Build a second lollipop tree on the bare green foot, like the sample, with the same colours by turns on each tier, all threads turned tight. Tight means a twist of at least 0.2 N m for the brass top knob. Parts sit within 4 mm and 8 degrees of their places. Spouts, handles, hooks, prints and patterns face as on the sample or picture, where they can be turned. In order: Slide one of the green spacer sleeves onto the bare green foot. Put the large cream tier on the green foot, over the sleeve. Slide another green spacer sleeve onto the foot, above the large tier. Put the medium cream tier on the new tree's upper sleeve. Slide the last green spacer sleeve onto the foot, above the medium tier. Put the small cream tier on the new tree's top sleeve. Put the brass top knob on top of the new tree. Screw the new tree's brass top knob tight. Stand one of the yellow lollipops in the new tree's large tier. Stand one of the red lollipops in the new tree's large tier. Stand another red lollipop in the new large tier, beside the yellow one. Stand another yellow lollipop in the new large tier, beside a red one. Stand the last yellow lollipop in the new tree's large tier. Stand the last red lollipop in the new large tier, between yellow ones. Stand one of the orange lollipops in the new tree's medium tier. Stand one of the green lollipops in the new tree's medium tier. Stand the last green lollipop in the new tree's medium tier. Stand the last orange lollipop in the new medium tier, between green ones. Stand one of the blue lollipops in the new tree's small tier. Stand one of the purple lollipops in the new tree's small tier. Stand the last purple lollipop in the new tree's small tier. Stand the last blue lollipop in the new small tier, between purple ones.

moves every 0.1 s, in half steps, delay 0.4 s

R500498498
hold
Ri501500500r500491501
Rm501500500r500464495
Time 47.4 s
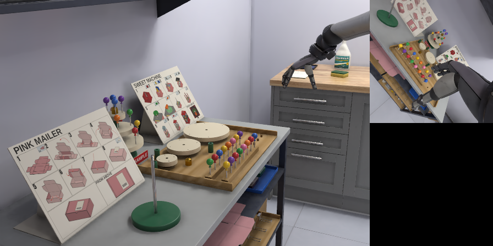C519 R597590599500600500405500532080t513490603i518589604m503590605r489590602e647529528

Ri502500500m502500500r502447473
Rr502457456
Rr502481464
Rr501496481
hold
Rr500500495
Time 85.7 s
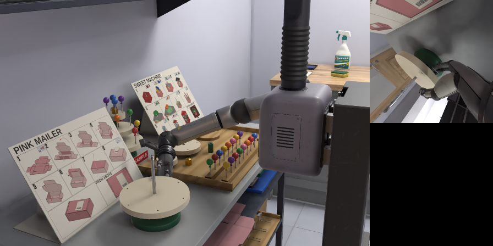C519 R475647548496470405499595470044t512517604i520573605m506574606r492534555e549611598

Ri500495499m500494499
Ri500494500m500493500
Ri500494500m500493500
Ri500495500
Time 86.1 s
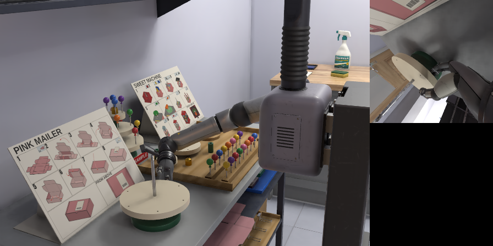C519 R475651548496470405499595470043t512517604i520572606m506573606r492534555e548612597

hold
R498498496
hold
hold
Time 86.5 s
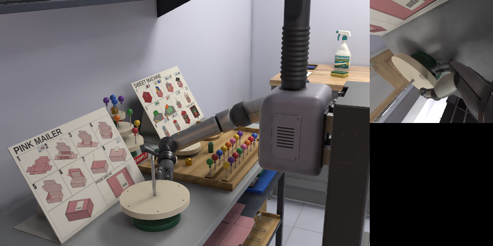C519 R475651548496470405499595470036t512517604i520566605m505565605r492534555e548612597

hold
Rt500496500i500503500m500503500
hold
Ri500502500
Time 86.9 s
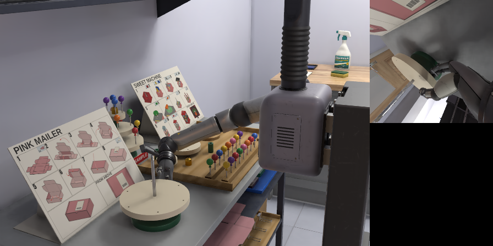C519 R475651548496470405499595470034t512517604i520563605m505563605r492534555e548612596

hold
R500498500
R502498508
R502498518
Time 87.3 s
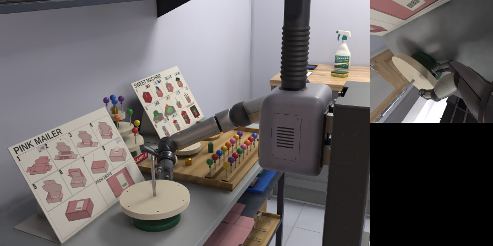C519 R475651548496470405499595470039t512513604i520566605m506566605r492534555e548612596

R503498530
R503498540
R503494546504502500500
R503484550510504500500
R503460544528510501500
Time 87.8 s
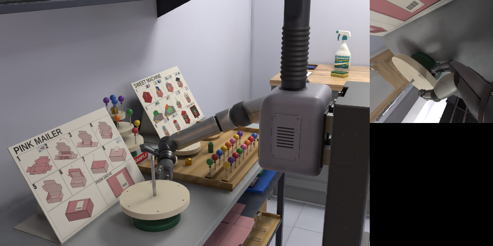C519 R475651550496470405499595470040t512513604i520566605m506566605r492534555e548612597

R503436538544516501500
R505432542556522503500
R507444550560524503500
R505466562562524503500
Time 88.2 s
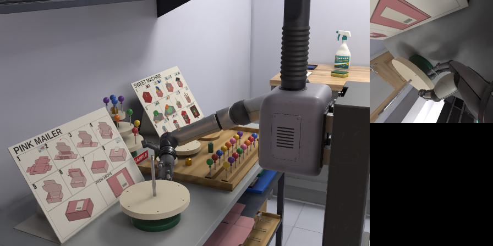C519 R475650557495472404499596472040t512513604i520566605m506566605r492534555e549611598

R503484570562524501500
R503496576562522501500
R503502578562522501500
R503504580562524501500
